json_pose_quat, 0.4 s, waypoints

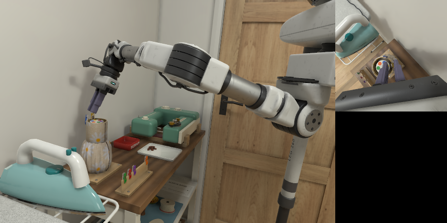R 865 -143 225, 34 26 -90, 63 -78 1, 16. Camera 618 629 401, -2 -98 -21, -100 0 7
{"arm": {"position": [0.865, -0.143, 0.225], "rotation": [0.070, -0.920, -0.325, -0.209], "gripper": 0.016}}

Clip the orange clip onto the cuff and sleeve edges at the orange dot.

{"arm": {"position": [0.782, -0.136, 0.224], "rotation": [0.095, -0.887, -0.393, -0.223], "gripper": 0.024}}
